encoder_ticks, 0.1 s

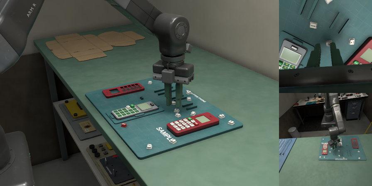R joints -19 53 78 0 50 -22, 604 115 39, -1 0 -100, 65 -76 -1, 20. Torso joints 455. Base. Camera 197 -777 507, 29 87 -40, 94 -35 -6
1837,2646,2937,2052,2612,1794,20,455,0,0,2048

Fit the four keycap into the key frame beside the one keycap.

1843,2665,2923,2046,2604,1764,20,455,0,0,2048
